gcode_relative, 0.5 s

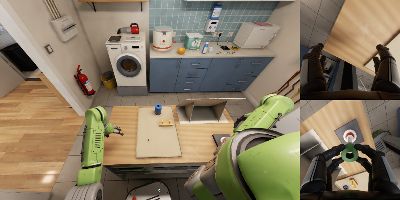R 258 -626 1048, 1 0 -100, -78 63 0, 21, tips 19 -19 146, 18 18 146, -18 19 146, -18 -21 146. L 455 150 979, 0 0 -100, 31 -95 0, 126, tips 18 74 147, 18 -74 147, -18 -74 147, -18 74 147. Base. Camera 109 -22 1650, 66 -18 -73, -26 -97 0

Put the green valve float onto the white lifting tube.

T1 G91 G1 X-2.7 Y-4.0 Z-25.4 A0.2 B0.1 C0.1 S6.1
